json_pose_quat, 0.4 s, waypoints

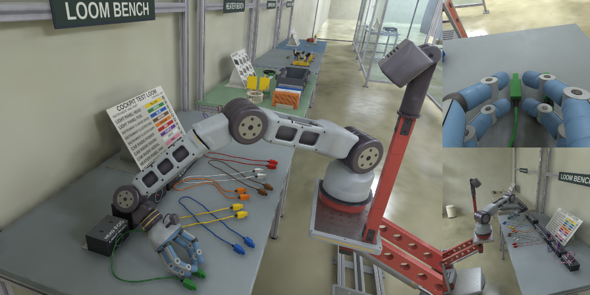R 664 458 28, -81 15 -57, 17 98 0, 13, tips 18 -15 147, 18 15 147, -18 15 147, -18 -15 147. Base. Camera 421 1015 679, 27 -86 -44, -94 -33 4
{"arm": {"position": [0.664, 0.458, 0.028], "rotation": [0.461, -0.077, -0.883, -0.042], "gripper": 0.013, "thumb": [0.018, -0.015, 0.147], "index": [0.018, 0.015, 0.147], "middle": [-0.018, 0.015, 0.147], "ring": [-0.018, -0.015, 0.147]}, "base": [0.000, 0.000, 0.000]}

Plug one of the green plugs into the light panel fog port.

{"arm": {"position": [0.662, 0.458, 0.027], "gripper": 0.000, "thumb": [0.018, -0.007, 0.147], "index": [0.018, 0.007, 0.147], "middle": [-0.018, 0.007, 0.147], "ring": [-0.018, -0.006, 0.147]}}
